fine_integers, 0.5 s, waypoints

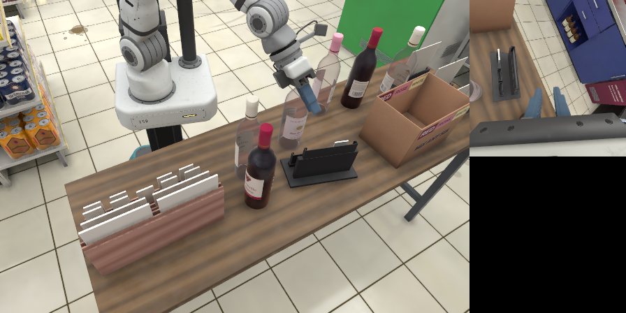R 490 385 315, 49 43 -76, 86 -7 51, 20. Camera 1011 76 822, -62 15 -77, 21 98 2
49015,38468,31533,19930,20979,10671,1985

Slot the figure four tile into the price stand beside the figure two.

48358,25891,34262,18044,20195,10763,1985
